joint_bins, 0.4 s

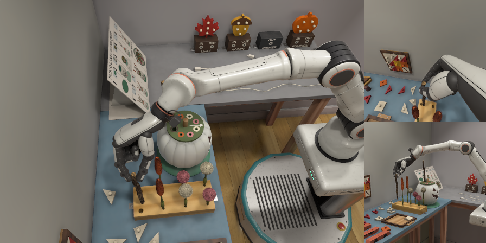R joints -2 34 68 22 47 -12, 846 171 290, 4 55 -83, 100 -9 -1, 0, tips 22 53 176, 23 83 178, 9 64 90, -14 60 80, -31 60 72. Torso joints 478. Base. Camera 763 539 1057, -8 -58 -81, -100 9 3

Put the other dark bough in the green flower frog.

121 108 137 48 125 236 0 128 128 128 128 128 128 128 128 128 128 128 128 128 128 128 128 128 128 128
